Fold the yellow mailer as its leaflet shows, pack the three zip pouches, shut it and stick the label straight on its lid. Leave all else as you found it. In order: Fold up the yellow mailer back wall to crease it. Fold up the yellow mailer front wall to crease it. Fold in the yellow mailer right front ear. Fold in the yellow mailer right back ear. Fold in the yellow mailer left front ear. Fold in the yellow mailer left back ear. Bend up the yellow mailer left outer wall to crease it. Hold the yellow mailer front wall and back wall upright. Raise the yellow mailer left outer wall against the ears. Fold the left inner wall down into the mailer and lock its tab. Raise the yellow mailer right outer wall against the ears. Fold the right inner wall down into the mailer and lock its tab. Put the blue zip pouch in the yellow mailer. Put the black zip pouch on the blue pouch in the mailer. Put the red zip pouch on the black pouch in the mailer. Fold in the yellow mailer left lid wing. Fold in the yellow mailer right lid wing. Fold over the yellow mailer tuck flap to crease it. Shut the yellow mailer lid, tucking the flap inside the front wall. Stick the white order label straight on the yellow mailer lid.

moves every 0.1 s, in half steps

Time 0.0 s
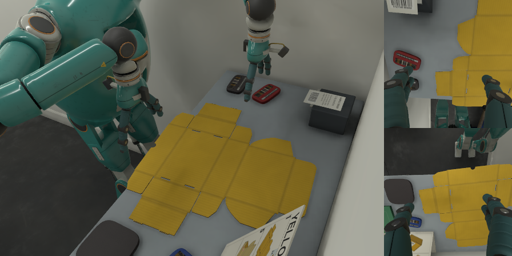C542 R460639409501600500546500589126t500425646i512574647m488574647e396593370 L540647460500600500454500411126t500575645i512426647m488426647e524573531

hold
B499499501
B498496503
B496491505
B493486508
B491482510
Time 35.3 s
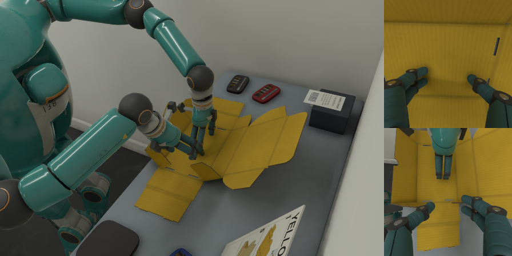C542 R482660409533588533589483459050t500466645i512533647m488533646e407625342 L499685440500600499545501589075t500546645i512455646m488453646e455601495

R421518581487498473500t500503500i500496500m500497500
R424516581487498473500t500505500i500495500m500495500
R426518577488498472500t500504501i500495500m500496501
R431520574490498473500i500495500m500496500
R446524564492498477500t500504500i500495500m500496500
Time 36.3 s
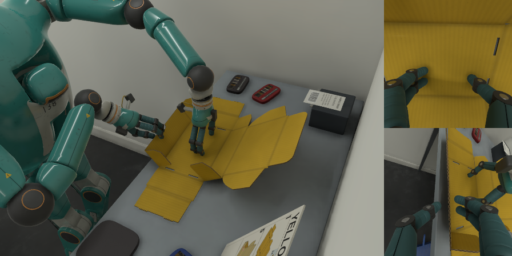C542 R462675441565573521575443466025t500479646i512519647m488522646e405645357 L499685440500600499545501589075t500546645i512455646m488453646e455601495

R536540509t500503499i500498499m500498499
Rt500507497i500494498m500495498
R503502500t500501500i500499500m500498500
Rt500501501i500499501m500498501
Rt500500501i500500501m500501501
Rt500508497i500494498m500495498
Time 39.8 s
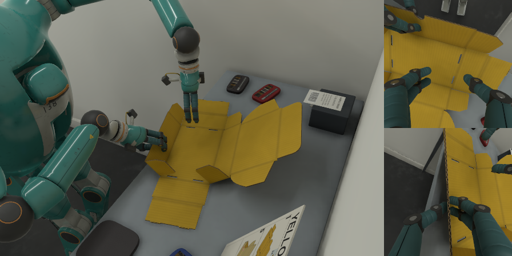C542 R464680433561572533579442480000t500494643i512508645m488508645e399639344 L490665455501600491498509600060t500537645i512461646m488460646e456581522

L480510565489444505500t500502500i500501500m500502500e483488574
L476512567491444506500t500498500i500503500m500504500
L475510568492446504500t500498500i500502500
L474510570492446504500t500492500i500506500m500505500
L470512575491444506500t500499500i500501500m500501500
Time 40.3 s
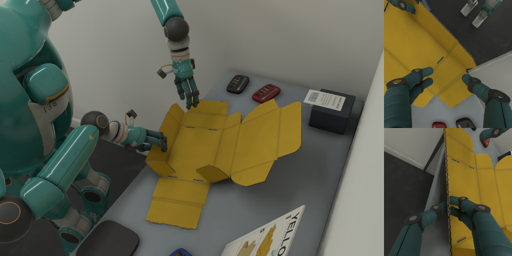C542 R465680433561572534579442480000t500494643i512508645m488508645e399639344 L484667473504599483449516585053t500534645i512465646m488464646e449578542

L470512572491448506500t500490498i500508499m500509499
L481508546493468502500t500502500i500501500m500502500
L494504515499488502500
hold
hold
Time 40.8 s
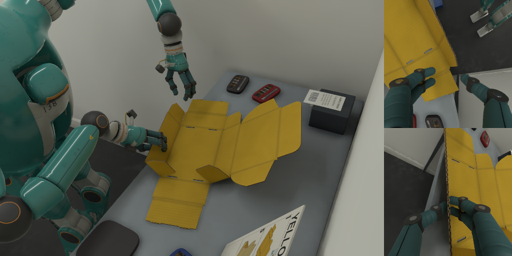C542 R465680433561572533579442480000t500494643i512508645m488508645e399639344 L480669483506598480429518568048t500533645i512468646m488468646e444577552

hold
hold
R497502500
R497502500
hold
hold
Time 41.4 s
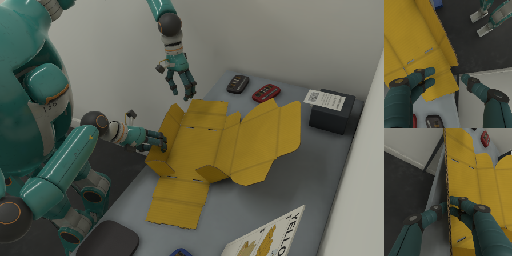C542 R464680433561572533579442480000t500494643i512508645m488508645e399639344 L480669483506598481429518569049t500534645i512468646m488468646e444577552

L503518512497478500500e496500505
L506536519494456501500e497506508
L502548501493450500500
L499548474492454501500
R500500500 L513526458493466500500
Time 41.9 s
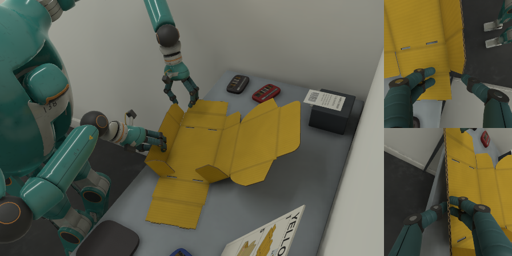C542 R464680433561572533579442480000t500494643i512508645m488508645e399639344 L481678482513597479410520538049t500534645i512468646m488468646e445580551

L535500456495476496500
L550478455498482496500
L555466451498486496500
L539464437498490496500t500499500e521488448
L514472423497492498500e520488443
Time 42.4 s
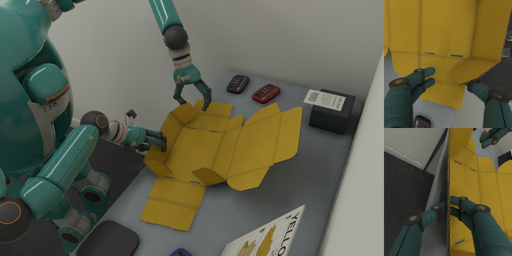C542 R464680433561572533579442480000t500494643i512508645m488507645e399639344 L493672467519596478406524524050t500535645i512468646m488468646e451581540

L486484418e518492441
L465500422499498502500e515500446
L449522438e513508455
L441534455499500504500t500499501e510514465
L459528475
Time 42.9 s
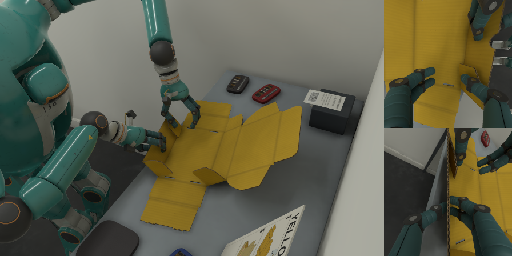C542 R464680433561572533579442480000t500493643i512508645m488507645e399639344 L481675450517596478405522523048t500533645i512468646m488468646e455581526

L489504495
L523466517498502499500t500501500
L547430534
L553414546498502503500
Rt500519490i500481491m500484492 L551422555496504505500t500503500i500497500m500498500
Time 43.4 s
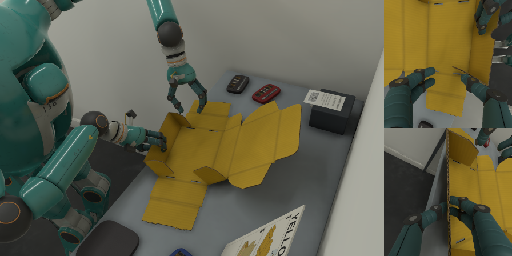C542 R464680433561572533579442480000t500493643i512508645m488507645e399639344 L490661457516596476405522524048t500533646i512468646m488468646e453577532

L559452565497506508500
L570488571497508508500t500504500i500496500m500496500e493516530
L576522568497508508500m500497500e503536512
L580542563498506506500t500503499i500497500m500496500e511550495
L581554555501506506500t500502500
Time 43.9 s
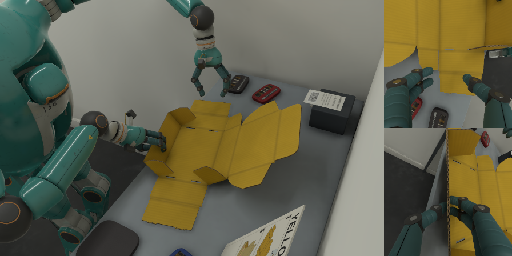C542 R464680433561572533579442480000t500493643i512508646m488507645e399639344 L509663475508596473406516529057t500537645i512464646m488464646e451583539

L583556546502506504500t500499500i500500501m500501500
L578560532503506500500t500495500i500504500m500504500
L571560518504504498500t500497500i500503500m500503500
L555558493507502498500t500496500i500503500m500503500
L536552472508502496500t500490498i500508499m500508499
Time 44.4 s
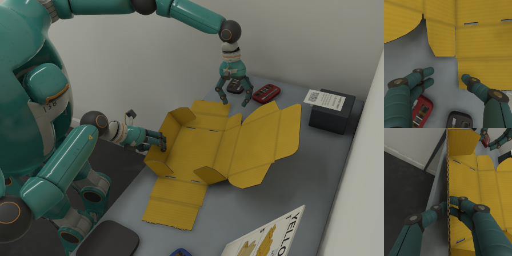C542 R464680433561572533579442480000t500493643i512508646m488507645e399639344 L527679479505597476407513534051t500534645i512466647m488466646e456601521

L496536465504500498500t500498500i500502500m500502500
L456518468498498503500t500501500
L430492484491496506500t500505501e493458581
L419472493484496508500i500498500e486450597
L425460477480494507500e485458575
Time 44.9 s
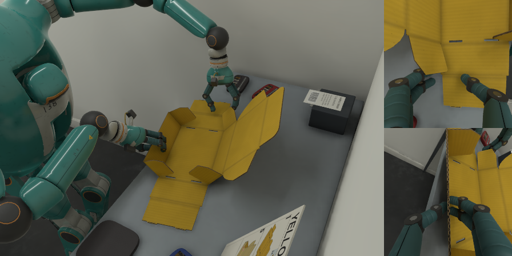C542 R464680433561572533579442480000t500493643i512508646m488507645e399639344 L512679473502595469405512530049t500533645i512467647m488468646e455597530

L437460447481496506500
L459472421485496504500
L480496409488496503500i500501500
L504522409487496501500
Rt500519489i500480489m500485492 L522542419490494497500
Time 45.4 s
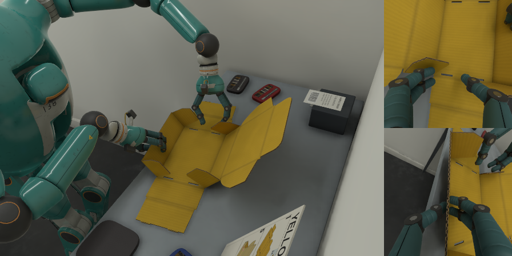C542 R464680433561572533579442480000t500493643i512508646m488507645e399639344 L506676454502591458404513525049t500534646i512467646m488468646e455597528

L518540449494496498500
hold
L496480512497500500500e500478517
L486450532
L484434543499500502500
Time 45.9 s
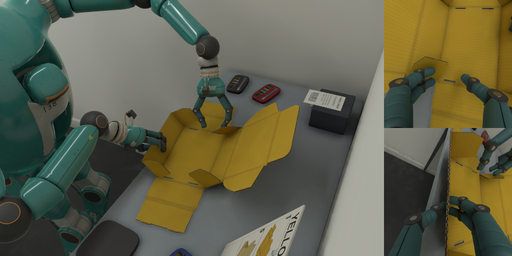C542 R464680433561572533579442480000t500493643i512508646m488507645e399639344 L506674451503589455404515522049t500534646i512468646m488468646e456597526

L483432544
L487434545
L492438549
L497460535
L499484514
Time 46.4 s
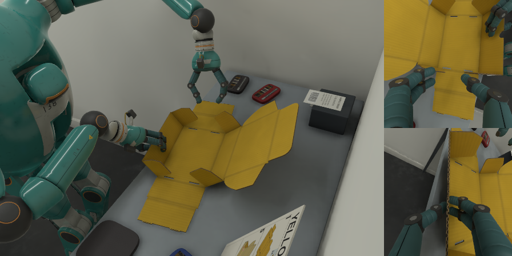C542 R464680433561572533579442480000t500493643i512508646m488507645e399639344 L504659462503589455404514522049t500534646i512468646m488468646e452587539

hold
hold
hold
L495492514t500502500i500497500m500497500
L487484528t500504500i500496500m500495500
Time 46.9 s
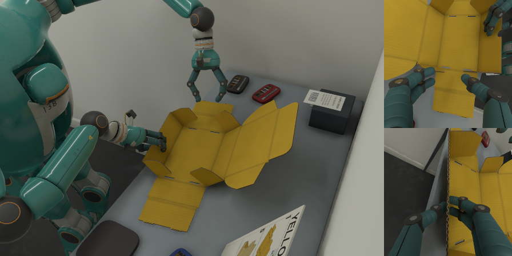C542 R464680433561572533579442480000t500493643i512508646m488507645e399639344 L503658464502589455404514522051t500534646i512467646m488467646e451587540

L484480535500502500500t500505500i500495500m500495500
L484482535e483480530
L487484535t500505500i500495500m500495500
L488482533
Rt500520488m500486493 L485484534t500505500i500494500m500494500
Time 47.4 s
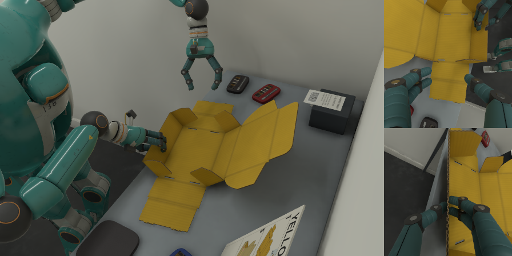C542 R464680433561572533579442480000t500493643i512508646m488507645e399639344 L499653473502589455404514523063t500541646i512461646m488461646e447583549

L485484534500498497500i500496500m500496500
L486492527494482488500t500503500i500496500m500496500
L485500521485466479500t500503500i500497500
L483506520478458476500
L485508521472458477500t500502500i500498500m500498500
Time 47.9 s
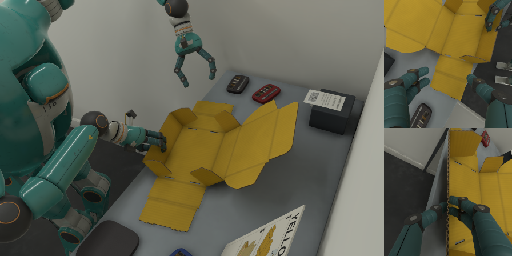C542 R464680433561572533579442480000t500493643i512508646m488507645e399639344 L496652480527581448405530497072t500545646i512456646m488456646e437579562

L487508521473464483500
L491508519474470488500t500501500
L494508518475474490500t500502500i500499500m500498500
L493510520474474491500i500499500
L495512524471472492500t500501500m500499500
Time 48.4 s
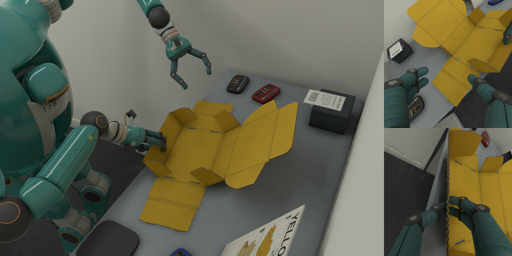C542 R464680433561572533579442480000t500493643i512508646m488507645e399639344 L494654485550563441413534464076t500547646i512455646m488454646e427583573

L495512524471470492500t500501500i500498500m500499500
L493510522473470493500
L492512524476470492500e456570530
L490514525474470491500t500501500m500499500e451574526
L482516524471466489500i500499500e445586521
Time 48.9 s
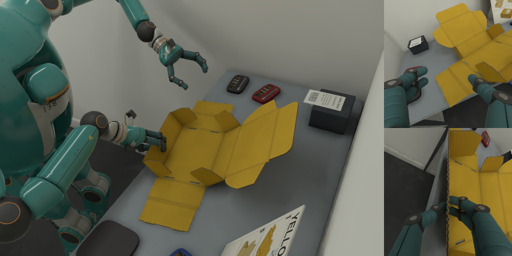C542 R464680433561572533579442480000t500493643i512508646m488507645e399639344 L492657491570545444430528435077t500548646i512453647m488454646e415602582

R502498501 L478516531471462486500t500502500m500498500e435598517
R499500502 L470518530469458485500i500499500e420620508
R500496500500500503500 L469526529471460486500t500501500i500499500e405642490
R507480498503500512500 L480548520483470490500e410640471
R514468495508500523500 L490580510496480495500e424630455
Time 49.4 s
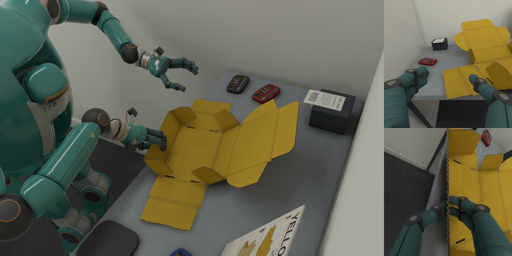C542 R464678433558574534581446480000t500493643i512508646m488507645e400637344 L486664498588527460455516412080t500549646i512453647m488452646e394633582

R518456496508500526500 L496586502501486496500e429616441
R515462496507500525500 L496582499501488498500e432598438
R508474499504500515500 L496548499e458556459
Le486520485
hold
